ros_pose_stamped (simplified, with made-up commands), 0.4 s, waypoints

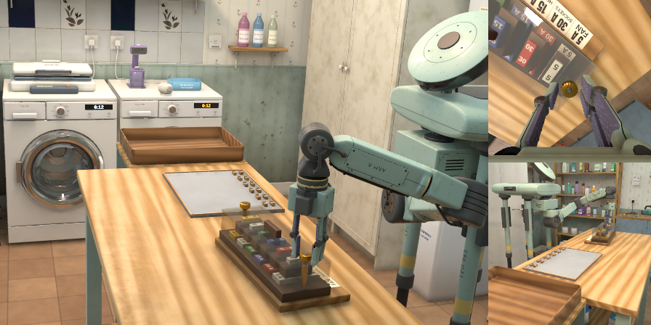R 626 261 124, -1 0 -100, -69 72 1, 37. Base. Camera 1184 1472 708, -30 -91 -28, -95 30 6
pose: {position: {x: 0.6260, y: 0.2605, z: 0.1239}, orientation: {x: 0.372, y: -0.928, z: -0.001, w: 0.005}}
gripper: {position: 0.0371}
base: {forward: 0.0000, left: 0.0000, turn_left: 0.000}

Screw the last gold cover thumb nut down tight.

pose: {position: {x: 0.6199, y: 0.2562, z: 0.1577}, orientation: {x: 0.373, y: -0.928, z: -0.002, w: 0.005}}
